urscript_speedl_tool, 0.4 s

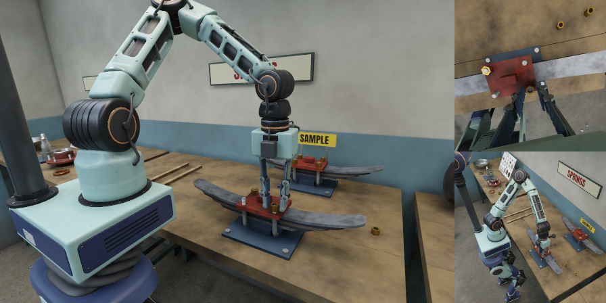R 103 301 544, 0 100 0, 87 0 -49, 30. Base. Camera 431, -2 29 96, 100 6 0

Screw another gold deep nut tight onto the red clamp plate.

speedl(in_tool([0.000, 0.000, 0.001, 0.01, 0.01, -2.10]), a=5)
rq_move(199)
set_base([0.000, 0.000, 0.000])
